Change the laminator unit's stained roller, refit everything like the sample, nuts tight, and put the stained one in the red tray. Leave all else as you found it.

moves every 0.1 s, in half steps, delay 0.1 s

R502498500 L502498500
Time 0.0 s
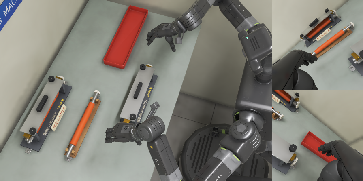C559 R536813498500600500405500533096t515488623i521606624m504606625r487607622l472604602e600785556 L499817387500600500595500467096t515512623i521394624m504394625r487393622l472396602e556815326

hold
Li501500500r500511501l500502501
R504498503 Li502500500m501500500r500542494l502524507
Li502500500m502500500r502563467l506554496
L504496503r503551448l507561468
Lr502523457l505539455
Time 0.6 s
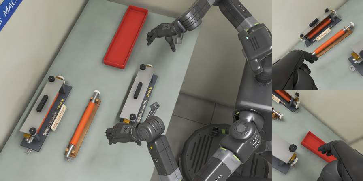C559 R536813498500600500405500533096t515488623i521606624m504606625r487607622l472604602e600785556 L499817387500600500595500467096t515512623i523395624m505394625r488437613l474423609e556815326

Ll501510465
Ll500499484
Lr500500498
Lr500499496l501500497
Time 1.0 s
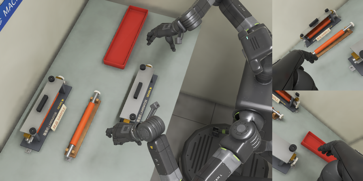C559 R536813498500600500405500532096t515488623i521606624m504606625r487607622l472604602e600785556 L499817387500600500595500468096t515512623i523394624m506394625r490460571l478461563e556815326

Ri501500500r500489501l500498501 Lr500500498
Ri502500500m501500500r500458494l502476507 Lr500500498
Ri502500500m502500500r502437467l506446496 Lr500500498
Rm502500500r503449447l507439468
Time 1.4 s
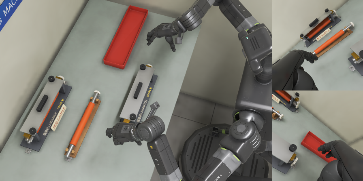C559 R536813498500600500405500532096t515488623i522605624m504606625r487590622l472598605e600785556 L499817387500600500595500467096t515512623i523394624m506394625r490460568l479461560e556815326

Rr502477457l505461455
Rl501489465
Rl500500486
Rr500500498l501500496
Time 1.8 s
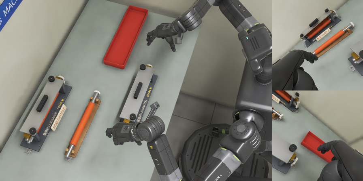C559 R536813498500600500405500532096t515488623i523606624m506606625r490539571l479538566e600785556 L499817387500600500595500467096t515512623i523394624m506394625r490460566l479461560e556815326

Rr500500498l501500498 B503504500
Rr500500498l501500498 B510515501
Rr500500498 B519528503
Rl500500499 B526538504
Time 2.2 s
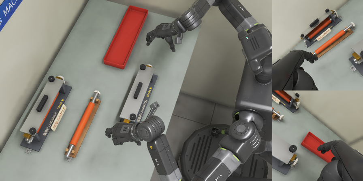C559 R535812498499600500405500532096t515488623i523606624m506606625r490539569l479538562e598785554 L498816386500600500595500468096t515512623i523394624m506394625r490460566l479461560e553815324

Rr500500498 B528541504
Rr500501499l500501499 B525537503
Rr500501499 B518525502
B508511501
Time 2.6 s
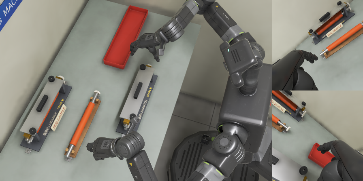C559 R516813482501600501405500531096t515488623i523606624m506606625r490539567l479538560e580785541 L480818371501600501595499469096t515512623i523394624m506394625r490460566l479461560e539815311

hold
hold
hold
hold
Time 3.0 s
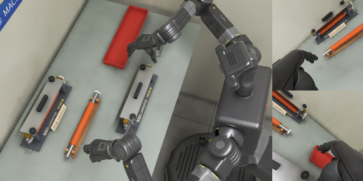C559 R515812482500600500405500531096t515488623i523606624m506606625r490540567l479539560e578785540 L479816370500600500595500469096t515512623i523394624m506394625r490460566l479461560e536815309

hold
hold
hold
hold
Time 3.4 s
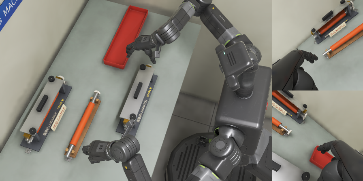C559 R514813481500600500405500531096t515488623i523606624m506606625r490540567l479539560e577785539 L478817369500600500595500469096t515512623i523394624m506394625r490460566l479461560e536815309

hold
hold
E499501
E483509
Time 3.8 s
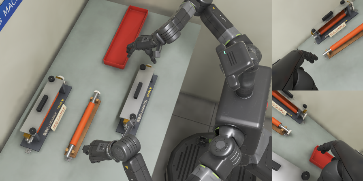C559 R514813481500600500405500531096t515488623i523606624m506606625r490540567l479539560e577785539 L478817369500600500595500469096t515512623i523394624m506394625r490460566l479461560e536815309

E455523
E425538
E408546
E413544
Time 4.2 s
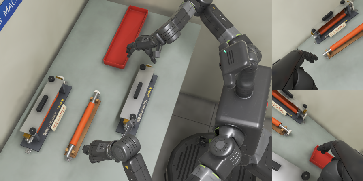C559 R514813481500600500405500531096t515488623i523606624m506606625r490540567l479539560e577785539 L478817369500600500595500469096t515512623i523394624m506394625r490460566l479461560e536815309

E439531
hold
hold
hold
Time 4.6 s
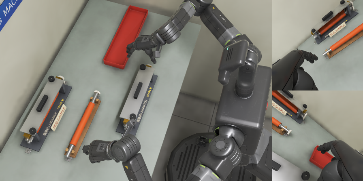C559 R514813481500600500405500531096t515488623i523606624m506606625r490540567l479539560e577785539 L478817369500600500595500469096t515512623i523394624m506394625r490460566l479461560e536815309

hold
hold
hold
R503504503t500502500i500495501m500498500 L518502528t500498500i501505501m500502500
R506512504t500507501i500490501m500493500 L533508556t500493501i501510501m500507500
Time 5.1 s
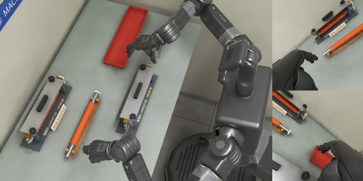C559 R514813481500600500405500531096t515488623i523605624m506606625r490540567l479539560e577785539 L478817369500600500595500469096t515512623i523395624m506394625r490460566l479461560e536815309

R507520508t500512501i501486501m500488500 L547514584t500489501i500514501m500512500
R506524511t500514501i501489500m500488500 L550514593t500486501i500511500m500512500e461506542
R506528511i500496500m500490500 L553516598i500504500m500505500e461486540
R507532508t500503500i500498500m500495500 L553516596t500497500i500502500m500505500e461470540
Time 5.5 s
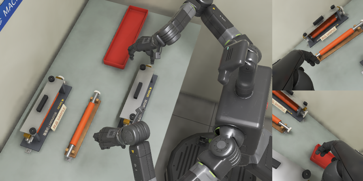C559 R515817483500600500405500531075t515502625i524590626m506593625r490540567l479539560e579787541 L487821386500600500595500469075t515499625i524410625m506406625r490460566l479461560e530817315

R507532508t500503500i500497500r500500499 L555516596t500497500i500503500e457472550
R506528511t500501500i500499500m500499500 L555516598t500487500i499508500m500508500r500499498l500500498e454470559
R507524508 L555518598t500498500i500501500m500501500r500499500l500500499e456462565
R506522506 L552518594t500503500i500497500r500500501l500500501e459452566
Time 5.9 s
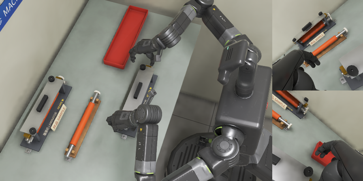C559 R516824484500600500405500531069t515505624i524588626m506590625r490540566l479539560e581791543 L498824406500600500595500469061t515490625i523415626m506412625r490460565l479461559e521811326

R504516505 L545512578l500500501e468452561
R504512505 L535510560e476464550
R503504501 L519504534
hold
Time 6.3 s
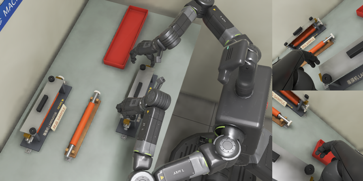C559 R516827486500600500405500531070t515505624i524589626m506590625r490540566l479539560e582793544 L506827421500600500595500469070t515496625i524411626m506410625r490460566l478461560e515802338

hold
hold
hold
hold
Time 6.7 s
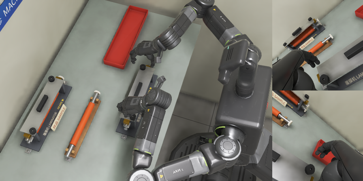C559 R516828485500600500405500531070t515505624i524589626m506590625r490540566l479539560e582793544 L506828422500600500595500469070t515496625i524411626m506410625r490460566l478461560e514802339

hold
R504496499 L504496499
hold
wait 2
R502498499500508500500t500502500i500498500m500497500 L502498499500508500500t500498500i500502500m500503500
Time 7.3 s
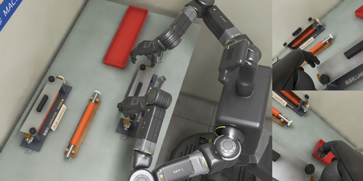C559 R516827485500600500405500531070t515505624i524589626m506590625r490540566l479539560e582793544 L506827421500600500595500469070t515496625i524411626m506410625r490460566l478461560e514802339

R502498499500522500500t500508500i500492500m500492500 L502500499499522503500t500493500i500508500m500508500
R500500500500558500500t500511500i500489500m500488500e458480470 L501500497498558501500t500489500i500511500m500512500
R499502498500592500500t501513499i499494500m500494499l500500499e443440447 L503502497500592500500t500499500i500501500m501500500
R499500496500610500500t500501500i500499500m500499500l500500499e443400428 L502500493502610499500t501488499i500505500m500506499r500500498l501500499
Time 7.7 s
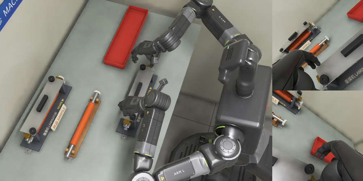C559 R516828486500600500412500548056t515511625i524582626m506582625r490540566l479539560e578791541 L507828422500600499588500452057t515490625i524418626m506418625r490460566l478461560e516803335

R499496498502614499500t500501500i500498500m500498500l501500500e452380413 L502498493502614499500t500501500i500502500m500502500r500500499l501500500e527512460
R501498502502612499500t501517497i500489498m500490498r500500499l500500499e462384405 L501498496502612499500t500497500i500505500m500505500
R501500504502612499500t500499500i500499500m500499500e471398400 L500500500502612499500t500487498i500507499m500506499l500500499e496528512
R500498506500614500500t499497500i500501500m500501500r500500501l500500501e477414398 L500498500502614499500t500498500i500501500m500501500r500500501l500500501
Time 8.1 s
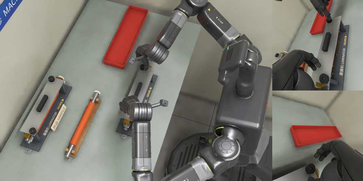C559 R516828485500600500471500596042t516519624i523576625m506577625r490540566l479539559e568770525 L507828420500600499529499404049t515486625i524421626m506422625r490460566l479461559e521807325

R501498504500618500500e472456416 L502502499500620500500
R501498504500622500500 L500500500500622500500l500500501
R503500503500622500500t500499500 L501500502500624500500
R504504505500620500500e475532489 L501500502500622500500e464490596
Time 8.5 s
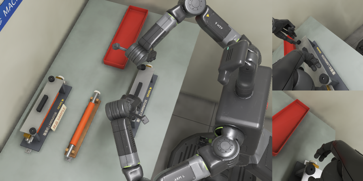C559 R516828486500600500551500586046t515516624i524577625m506577625r490540566l479539560e563760509 L506828420500600499449499414045t515483625i524423626m506423625r490460566l479461560e516811336

R505502503498620501500 L501498502500622500500e469448586
R507500502498618501500 L501498502501618502500e478416575
R507498502500608500500e502526533 L500498500499608503500e488408565
R507500502499602498500 L502498499499602503500e496398564
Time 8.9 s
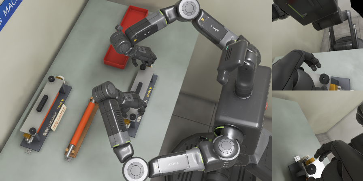C559 R516829486499600500598501519046t515516624i524577625m506577625r490540566l479539560e560766509 L506829420500600500402500481046t515484625i524422626m506423625r490460566l479461560e510803353

R504502501499600498500 L501500502500602500500e508384563
R504500501500604500500 L499498503500604500500e519378565
R504498501500600500500 L500500500500600500500e524396561
R504498501498590501500e548504562 L502500499498592501500e524428549
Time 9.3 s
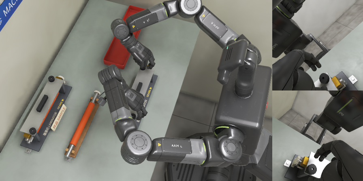C559 R516829486500600500586500449046t515516624i524577625m506577625r490540566l479539560e564768518 L505829421500600500414499551046t515484625i524422626m506423625r490460566l479461560e511780365

R504498499499572503500 L502500499500574500500e515460533
R503502497500554500500 L500504500499554498500e509480522
R501498496500532500500 L499500498500532500500
hold
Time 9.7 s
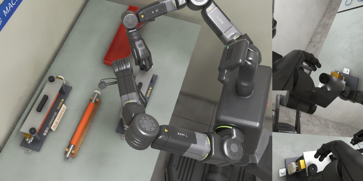C559 R517830487500600500548500412046t515516624i524577625m506577625r490540566l479539560e573767528 L505829421500600500452500588046t515484625i524422626m506423625r490460566l479461560e515769372

hold
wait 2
R502498499
Rt500501500i500499500 Lt500498500i500502500m500501500
R502504499t500505500i500495500m500496500 L502504499t500495500i500505500m500505500
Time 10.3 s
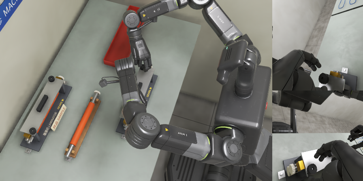C559 R517830486500600499543500410046t515516624i524577625m506577625r490540566l479539560e574767529 L505830421500600500457500590046t515484625i524422626m506423625r490460566l479461560e515769373

R501510497 L502512499t500496500i500502500m500501500
R501516497m500496500 L503518497t501482496i499508498m500508498r500500498l500500498
R501518497t501507499i500497500m500497500r500500499l500500499 L501518497t500499500i500502500m500502500r500500499l501500500
R504516499t500499500i501500500m500500501 L501516497
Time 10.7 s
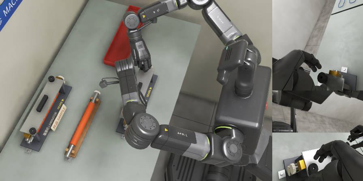C559 R517832486500600499543500410038t515521624i523573625m506574625r490540566l479539560e574768529 L505832421500600500457500590035t515476624i523427625m506426625r490460566l478461560e515770373

R504510499t500506499i500497499m500497499 L502512499r500500501l500500501
R502504499t500498501i500501500m501500500
hold
Rm500501501
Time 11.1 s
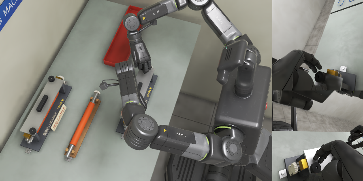C559 R517835486500600500543500410031t515525624i524571625m506571624r490540566l478539559e574769530 L505835421500600500457500590036t515479625i524428626m506428625r490460566l478461560e514772373

hold
hold
R501498497502498499500t500505500i500497500m500496500 L501498497500496500500t500494500i500505500m500503500
R501498497502494499500t500506500i500491500m500495500 L501498497500494500500t500493500i500506500m500505500
R501498497500492500500t500506500i500496500m500495500 L501500497500492500500i500506500
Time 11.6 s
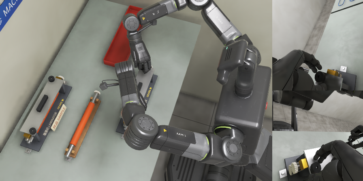C559 R517835486500600500544500410032t515524625i524571625m506570625r490540566l478539559e573769529 L505835421499600500456500590031t515476625i524430626m506429625r490460566l478461560e514772373

R502498499500490500500t500505500i500495500m500495500 L501500497502490499500t500495500i500506500m500505500
R502498499501486502500t500501500i500499500m500499500 L502498499500484500500i500504500m500505500
R502498499501474502500t501519494i499490497m500491496r500501499l501500499 L501498497500474500500t501491498i500505499m500504499l501500499e499502496
R500498500500440500500t503534485i498483494m499483492r500500497l501500497 L503498497500442500500t503472489i498513495m500512495r500500497l501500498e498504486
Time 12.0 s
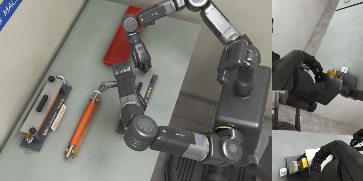C559 R517835486500600500552500414023t516528625i524565625m506567626r490540566l478539559e572770528 L505835421500600500448500585022t515472625i524436626m506434626r490460566l478461560e514772372

R500496500500408500500t504538481i497482493m499481491 L503498497500408500500t505460481i497519492m499518491l501500497e498504469
R499496498502390499500t502528488i498487496m500484493r500500497l501500497 L503498497502388499500t504467486i497515494m499514493r500500497
R501496496502384499500t501531486i497485495m500481492r500500497l501501498 L505496496502384499500t504471488i498514495m499513494r500500497l501500497e502502436
R501496496502382499500t501533484i497483494m500480491l500501498 L505496496502384499500t503474489i498513495m500512495r500500497
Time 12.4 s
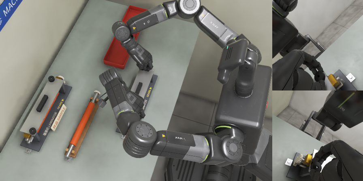C559 R516835487500600500593500462017t518532624i524562625m506566625r490540562l479539556e563772519 L505835420500600500407500537019t515469624i524437625m505435625r490460563l479461557e513773366

R503496497500384500500t500533485i497484494m500481492r500500497l500500498 L506496498500386500500t503477491i498511496m500510496r500500497l501500498e505526406
R503496497500382500500t499528488i498487495m501485494l500500498e489484466 L506496498500384500500t503480493i498510497m500508497r500500497l500500498
R503496497500384500500t498524490i499490496m500488495r500501497l500501498 L506496498500384500500t503481493i498509497l500500498
R503496497500382500500t496519493i499492498m500490497l500501498 L506496500500382500500t503480493r500499497l500499498e534508398
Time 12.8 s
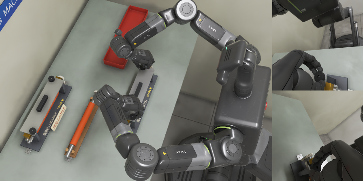C559 R515835486500600500591500542017t518531624i524562625m506565625r490540559l479540553e558771511 L506835420500600500409500458019t515470624i524437625m505435625r490460559l479461554e515776348

R503496497501384502500t496516495i498494499m500492497 L506496500501384502500i498510497
R503496497501386502500t495514495i498495499r500501499l500501499e528452503 L504496501501388502500t504475491i498513496m500511495l500499499
R506498498500388500500t495511496i499496498m500493497l500501499 L505498503501390502500t504472489i498514495m500513494r499499499l500499499
R506498498500400500500t496510497r499501499 L505496503503400501500t505470488i497516494m500515494
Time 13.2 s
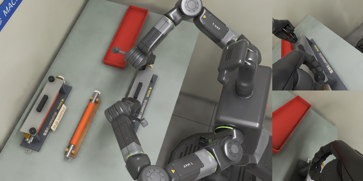C559 R515835486500600500533500594019t517531624i524562625m506566625r490541557l478541551e562764510 L506835420500600499468499405019t515469624i524437625m505435625r490459557l479460552e523775330

R506498500500412500500t496514496i499494498m500491497r499501499e535482535 L503496503503414501500r500499499l500499499e542436488
R506496500500420500500t498523492i498490497m500487495r499502500 L503496503500422500500r500498499l500499499
R506496500500428500500t500531487i497487496m500484493r500501500e532504546 L503496503498430501500
R506498500498436501500t499530488 L503496501498436501500t504472489i498515495m500513495e528428535
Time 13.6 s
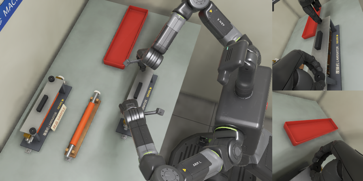C559 R515835485500600501473499596018t516531624i524562625m506566625r490543556l478542551e569759516 L506835420501600500527500404019t515470624i523437625m506435625r490458556l478458551e532763326

R507498502498440501500t499528489i498488496 L503496501498438501500t504473490e516458529
R507496502499438503500t499526489i498489496m499485493 L503498501500438500500t503474490i498514495m500512495e498488520
R507498502498430501500t498523491i498491497m499488495 L503498501500430500500t503476491i498514496m500512495e481508519
R505498503498420501500t497520493i498493498m499489496r500501499 L501498504500420500500t503478492i498513496m500511496e464522526
